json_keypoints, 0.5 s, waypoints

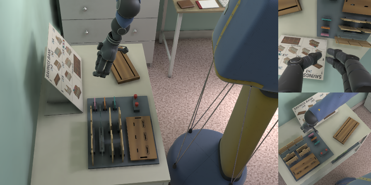R 698 200 1085, 36 4 -93, -26 96 -5, 13, tips 0 -20 176, 15 16 178, -15 16 178. Camera 466 1281 2110, 3 -69 -73, -99 -10 6
{"arm": {"points": [654.8, 194.8, 1196.5, 702.0, 183.9, 1085.4, 693.3, 216.1, 1083.6], "thumb": [0.0, -20.0, 176.4], "index": [15.2, 15.9, 177.8], "middle": [-15.2, 15.9, 177.8]}}

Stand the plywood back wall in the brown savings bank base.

{"arm": {"points": [669.7, 262.1, 1148.3, 694.9, 262.8, 1029.7, 703.0, 295.2, 1036.5], "thumb": [0.0, -18.8, 176.7], "index": [15.2, 17.4, 178.5], "middle": [-15.2, 17.4, 178.5]}}
